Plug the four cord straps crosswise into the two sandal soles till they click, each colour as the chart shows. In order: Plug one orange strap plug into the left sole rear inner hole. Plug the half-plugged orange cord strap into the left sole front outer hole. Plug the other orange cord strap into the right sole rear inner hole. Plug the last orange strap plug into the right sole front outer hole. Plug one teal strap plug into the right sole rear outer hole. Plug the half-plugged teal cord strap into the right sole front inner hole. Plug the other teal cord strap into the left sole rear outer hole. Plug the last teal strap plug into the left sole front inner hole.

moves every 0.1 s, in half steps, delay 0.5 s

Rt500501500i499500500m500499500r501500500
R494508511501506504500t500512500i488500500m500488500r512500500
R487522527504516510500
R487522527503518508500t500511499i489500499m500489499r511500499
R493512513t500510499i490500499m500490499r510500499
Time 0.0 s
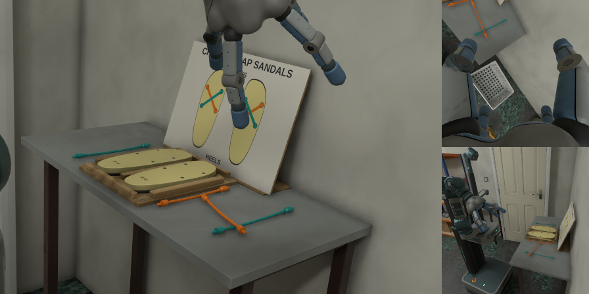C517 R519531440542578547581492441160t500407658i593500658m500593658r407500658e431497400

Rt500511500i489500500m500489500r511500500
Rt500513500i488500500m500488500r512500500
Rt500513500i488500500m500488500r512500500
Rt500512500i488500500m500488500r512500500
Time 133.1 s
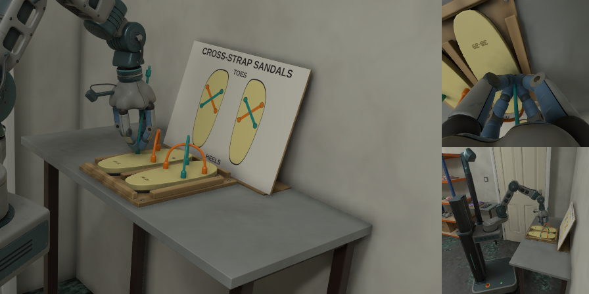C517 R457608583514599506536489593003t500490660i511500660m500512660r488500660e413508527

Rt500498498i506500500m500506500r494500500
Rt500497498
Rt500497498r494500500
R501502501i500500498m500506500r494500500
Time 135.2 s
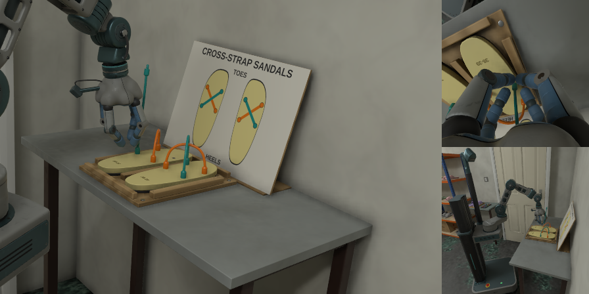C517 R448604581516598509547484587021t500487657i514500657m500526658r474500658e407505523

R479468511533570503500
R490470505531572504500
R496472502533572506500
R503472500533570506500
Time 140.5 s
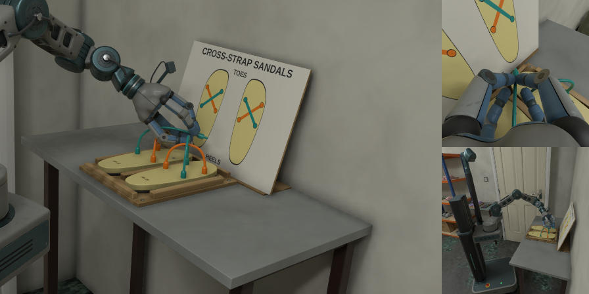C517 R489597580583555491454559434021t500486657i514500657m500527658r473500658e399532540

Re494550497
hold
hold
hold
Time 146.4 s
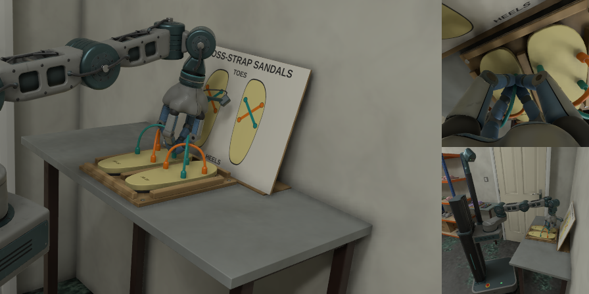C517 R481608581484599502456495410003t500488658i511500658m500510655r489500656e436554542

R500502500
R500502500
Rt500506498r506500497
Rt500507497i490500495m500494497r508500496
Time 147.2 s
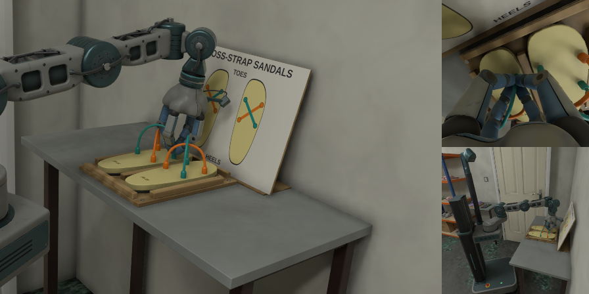C517 R481608581483599502456495410004t500488657i511500657m500511656r488500656e437553542

Rt500511494i483500491m500488493r513500492
Ri483500490m500487493r514500492
R500506500t500508496i487500493m500491495r510500494
R500504500t500498498i499500497m500502498r499500498
R500504500t500489500i511500500m500512501r489500501
R500502500t500487501i514500501m500514502r486500502
R501498501501500499500t500489501i514500501r485500502
R501494501i507500500r489500501
R504494501501500496500i502500500r492500500
R509492503501500493500
R510490504503500491500
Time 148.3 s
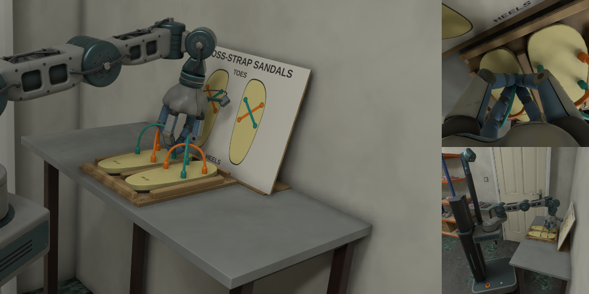C517 R481608581483599502456494410009t500485656i513500656m500513655r486500656e437553542

R514488505504502490500r499500501
R513476504504502487500r502500500
R509458503505500486500r504500500
R504436501508500480500r505500500
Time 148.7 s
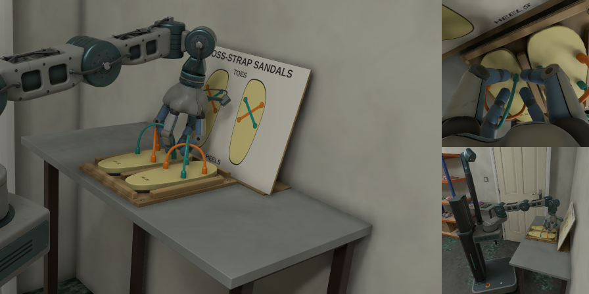C517 R481607581485599503456496410031t500475657i525500657m500525658r472500657e436553542

R507420501509502473500
R506424503508502474500
R504440501505500480500
R504466501502500489500
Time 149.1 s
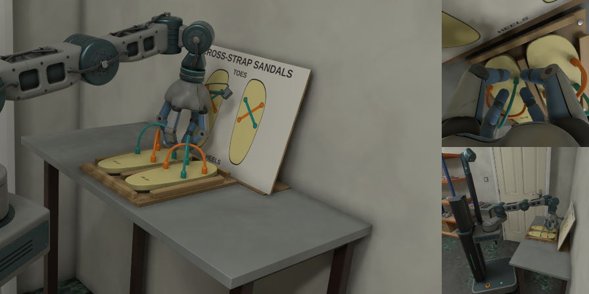C517 R484604582492600505455501411031t500474657i525500657m500525658r470500658e435551542

hold
hold
hold
hold
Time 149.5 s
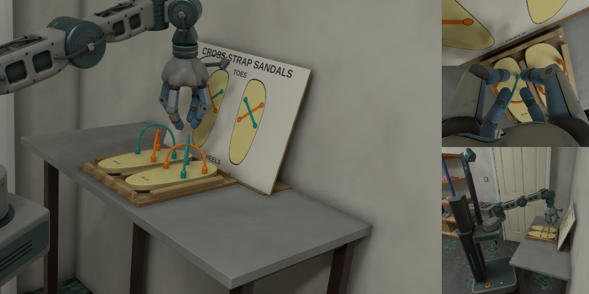C517 R486589583509599511456514411031t500474657i525500657m500525658r475500658e428543539

R488490486503494494500t500492500i509500500m500509500r491500500
R473478470505488491500t500480500i521500500m500521500r479500500
R453462454508482486500t500473501i532500500m500532500r468500500
R443456441506480481500t500466501i537500500m500537500r463500500
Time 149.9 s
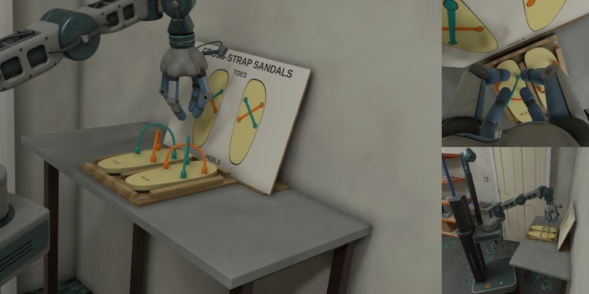C517 R486584583514598512457517412031t500474657i525500657m500525658r475500658e426540539

R431458430508476477500t500463500i539500499m500539499r461500499e415506410
R425466425508472474500t500461499i540500499m500540499r460500499
R439482433503476479500t500474499e435518399
R469496463500488489500e465506435
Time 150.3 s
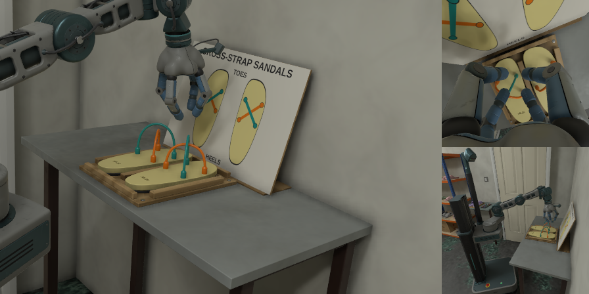C517 R484582580516597515461520410047t500466657i532500658m500532658r468500658e422541536

Rt500495499
Rt500498500
hold
hold
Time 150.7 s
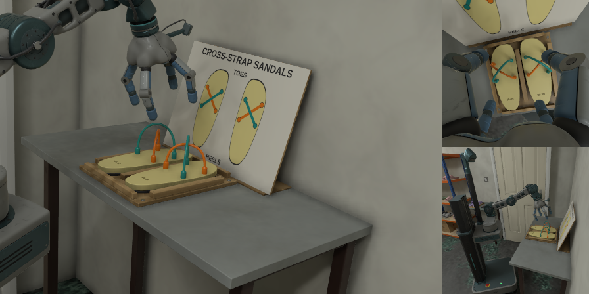C517 R470574567528592526482532407136t500422659i577500658m500577659r423500659e405544518

hold
hold
hold
hold
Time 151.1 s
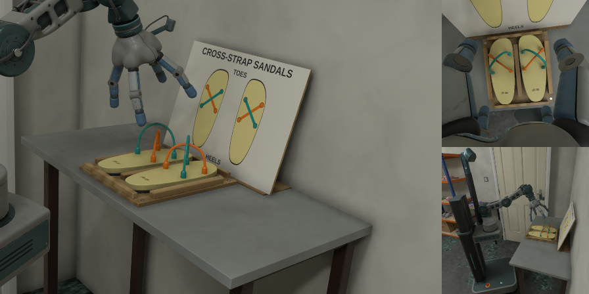C517 R467573562531591528488533406160t500407657i593500657m500593657r407500657e401545510

hold
hold
hold
hold
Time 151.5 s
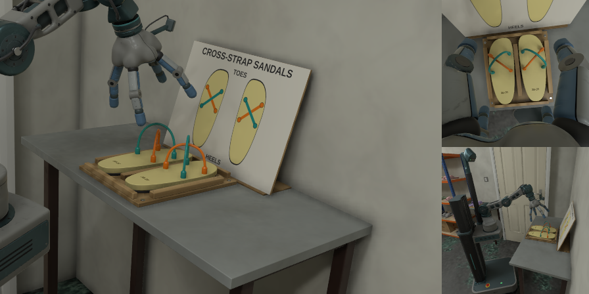C517 R467573562531591527488532406160t500407658i594500657m500594657r406500657e401545510

hold
hold
hold
hold
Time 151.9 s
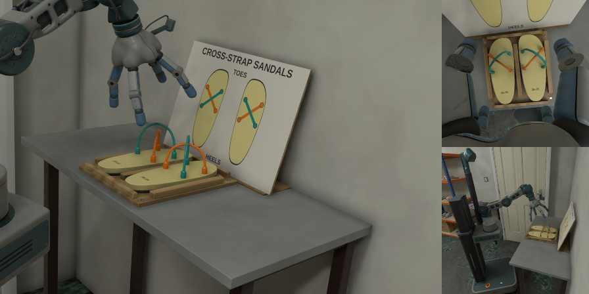C517 R467573562531591527488532406160t500407658i594500657m500594657r406500657e401545510

done
